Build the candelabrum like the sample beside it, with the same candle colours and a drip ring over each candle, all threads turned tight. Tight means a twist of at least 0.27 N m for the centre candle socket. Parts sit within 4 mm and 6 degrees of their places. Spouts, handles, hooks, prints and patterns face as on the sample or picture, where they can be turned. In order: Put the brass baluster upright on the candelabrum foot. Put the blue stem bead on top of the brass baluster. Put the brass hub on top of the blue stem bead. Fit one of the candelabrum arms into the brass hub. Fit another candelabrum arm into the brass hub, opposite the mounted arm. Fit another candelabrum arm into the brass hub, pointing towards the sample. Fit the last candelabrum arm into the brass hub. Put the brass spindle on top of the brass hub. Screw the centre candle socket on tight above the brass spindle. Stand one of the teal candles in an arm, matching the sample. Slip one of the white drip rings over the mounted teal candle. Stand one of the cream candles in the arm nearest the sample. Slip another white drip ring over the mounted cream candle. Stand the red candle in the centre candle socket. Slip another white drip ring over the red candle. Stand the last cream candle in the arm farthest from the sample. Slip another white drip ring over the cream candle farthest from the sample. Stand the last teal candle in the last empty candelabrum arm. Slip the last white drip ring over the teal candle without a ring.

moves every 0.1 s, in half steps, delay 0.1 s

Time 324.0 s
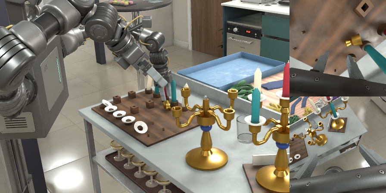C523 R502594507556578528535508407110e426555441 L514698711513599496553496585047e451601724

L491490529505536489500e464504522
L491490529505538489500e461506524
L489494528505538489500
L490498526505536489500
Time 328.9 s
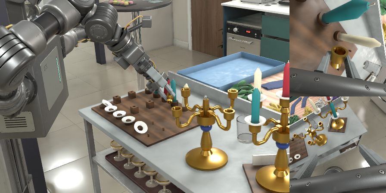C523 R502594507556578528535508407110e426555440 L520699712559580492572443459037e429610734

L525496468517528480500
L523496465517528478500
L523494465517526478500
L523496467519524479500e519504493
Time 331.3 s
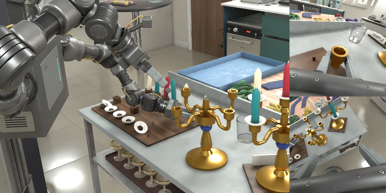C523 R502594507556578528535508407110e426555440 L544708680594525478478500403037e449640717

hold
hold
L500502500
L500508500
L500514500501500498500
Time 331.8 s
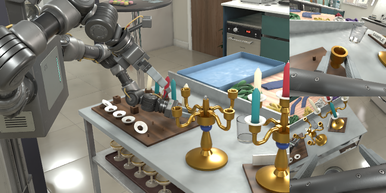C523 R502594507556578528535508407110e426555440 L544709680594526478478500403037e450640717

L500516500
L498514499
L498508499
hold
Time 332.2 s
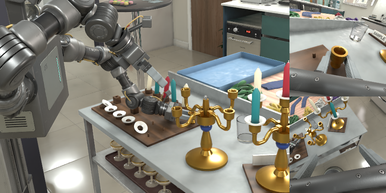C523 R502594507556578528535508407110e426555440 L544712680594525478478501403037e450643715

hold
hold
L500502500501500503516
hold
hold
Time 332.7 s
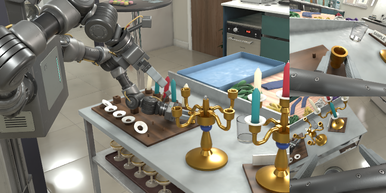C523 R502594507556578528535508407110e426555440 L544712680594525479478501403037e450643715

L501500498
hold
hold
hold
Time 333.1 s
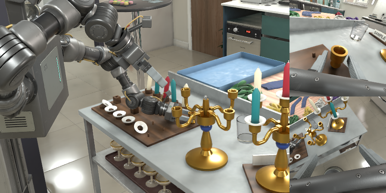C523 R502594507556578528535508407110e426555440 L544712680594526479478501403053e450643715

L500472500
L499448502497500501500
L499442502491498510500
L498454499485494521500
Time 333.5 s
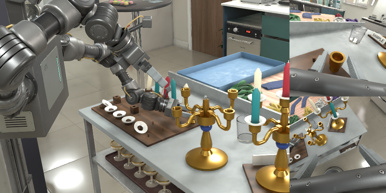C523 R502594507556578528535508407110e426555440 L544704680594528479478498402053e448636719

L498468499481492528500
L500480500478490531500
L499488502477488533500
L497490501479486533500
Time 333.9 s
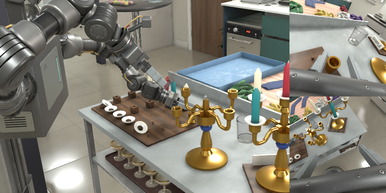C523 R502594507556578528535508407110e426555440 L544699680589541480486482403053e447628723

L497492501480484531500
L498492499480484531500e510466501
L498492499482482532500e515462498
L497494501482482532500
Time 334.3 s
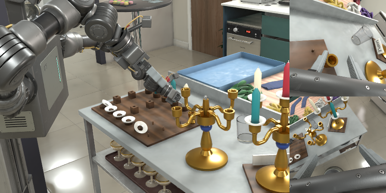C523 R502594507556578528535508407110e426555440 L544697680580558482503466406053e447621725

L497496501484480531500
L497494501484478531500
L496494501484478531500
L496496501486478531500
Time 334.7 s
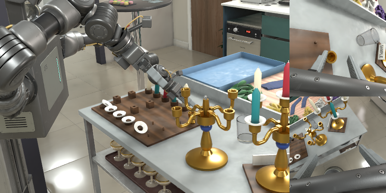C523 R502594507556578528535508407110e426555440 L543696681568572485525458413053e450615723

L496496501489476530500
L498494499489474530500
L498496499489474530500
L498496499490474531500
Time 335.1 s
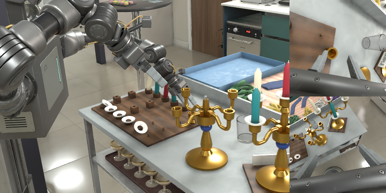C523 R502594507556578528535508407110e426555440 L542695681554584488549458423053e456611720

L497498501491474529500
L500498500494472527500
L500502500495472528500
L501502498495472528500
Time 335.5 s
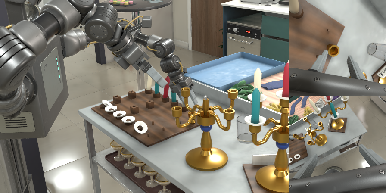C523 R502594507556578528535508407110e426555440 L542695681537592492570466437053e464609714

L503504499495470528500
L503504499498470527500
L503504499500470527500
L503506499502470526500
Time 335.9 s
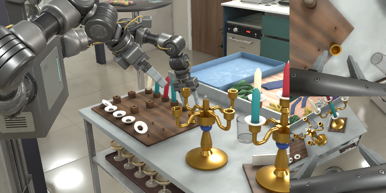C523 R502594507556578528535508407110e426555440 L542696681520598495587480455053e473608704

L504510499502470526500
L503514499503472524500
L503522499503480518500
L500528500503490509500
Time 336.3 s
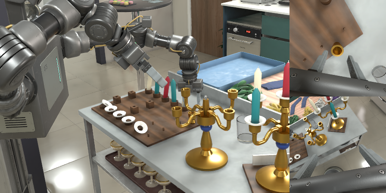C523 R502594507556578528535508407110e426555440 L543698680503600499597497474053e483609689

L499522502503496503500
hold
hold
hold
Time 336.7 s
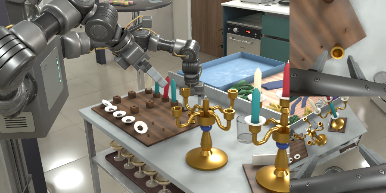C523 R502594507556578528535508407110e426555440 L543702680500600500597500477053e486613682

hold
hold
hold
L500500500
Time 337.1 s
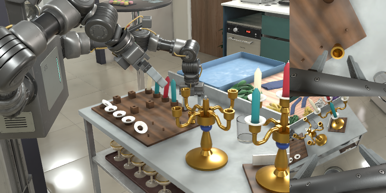C523 R502594507556578528535508407110e426555440 L543702680500600500597500477053e485613682

L500500500
hold
hold
L500514500
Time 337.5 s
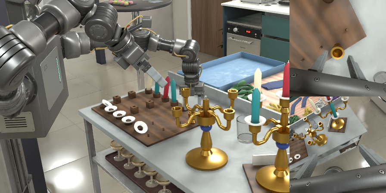C523 R502594507556578528535508407110e426555440 L543702680500600500597500477053e486613682

L498530499
L498540499
L499538502
L499532502
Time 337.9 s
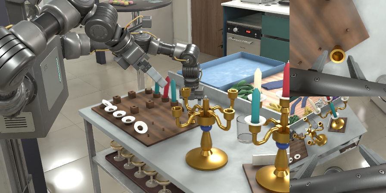C523 R502594507556578528535508407110e426555440 L543709680500600500597500477053e486617680

L500522500
hold
hold
hold
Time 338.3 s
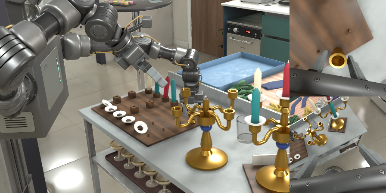C523 R502594507556578528535508407110e426555440 L543712680500600500597500477053e486620679

L502500501500500500482
hold
L500500500
hold
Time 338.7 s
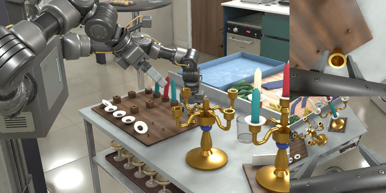C523 R502594507556578528535508407110e426555440 L543712680500600500597500477040e486620678

hold
hold
L500500500500500500496
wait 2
L500476500500500500504
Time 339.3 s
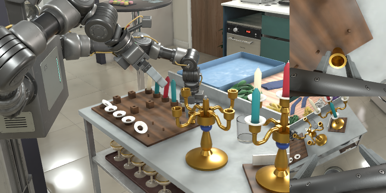C523 R502594507556578528535508407110e426555440 L543712680500600500597500477039e486620678

L500450500500498500500
L500426500500492500500
L499416497498484499500e494440525
L498406493500472500500e495426517
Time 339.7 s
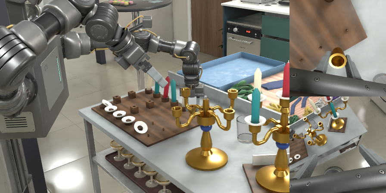C523 R502594507556578528535508407110e426555440 L544701680500600500598500481039e486614682

L498402487500464500500e498422508
Re505504497 L502406467500462500500e500424494
L504416447499460502500e502430482
L501426429499460502500e506440466
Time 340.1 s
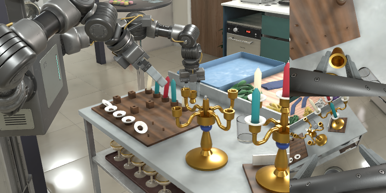C523 R502594507556578528535508407110e427554440 L544682676501600500600499506039e485598684

L506424420500460500500e509440457
L505428416500460500500e510442449
L505428418500460500500e507442444
L505428418500458500500e505442439
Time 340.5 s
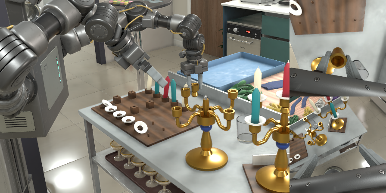C523 R502594507556578528535508407110e427556440 L545667659500600500594500535039e486586676

L504428420500460500500e504448434
L505428418500460500500e502450427
L507430418500460500500e499456422
L507430418500460500500e495456417
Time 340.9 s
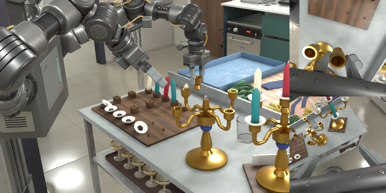C523 R502594507556578528535508407110e427556440 L546652642500600501579500561039e487574662

L505430418500460500500e492460412
L505430416500460500500e488466404
L505436416500460500500e485474401
L505460416500460500500e490496405
